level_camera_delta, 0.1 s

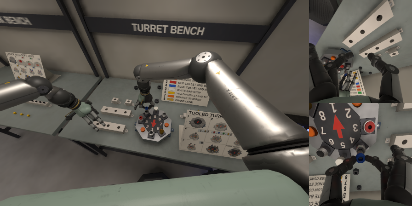R -57 597 456, 0 100 1, -98 0 17, 17, tips 0 -18 144, 23 79 145, 0 17 146, -23 80 144. L -361 555 357, 28 95 17, -55 2 83, 36, tips 0 27 145, 23 -102 129, 0 -26 146, -23 -103 129. Base. Head -5 50. Camera 754, 0 77 64, 100 0 0

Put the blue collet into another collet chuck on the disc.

R500505500500500502485t500527486i500501500m500459475r500500500 L500500500500500500501t500500500i500500500m500500500r500500500 B500500500 E500500
